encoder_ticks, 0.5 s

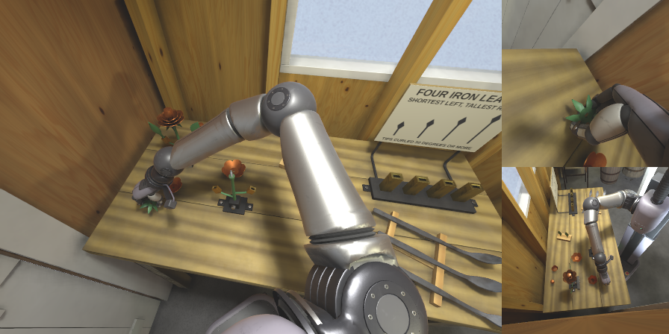R joints 109 21 49 95 -67 -19 -6, 502 61 891, 0 1 -100, 44 90 1, 4, tips 13 27 103, 14 50 103, 6 36 58, -9 34 52. Torso joints 779. Base. Head -31 53. Camera 115 -39 1444, 52 -31 -80, -51 -86 0
3288,2286,2606,3128,1281,1833,1980,4,13,27,103,14,50,103,6,36,58,-9,34,52,779,0,0,2048,1700,2647

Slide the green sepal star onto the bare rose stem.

3301,2292,2614,3135,1290,1819,1976,7,13,24,105,13,52,104,5,37,58,-9,34,51,779,0,0,2048,1700,2647
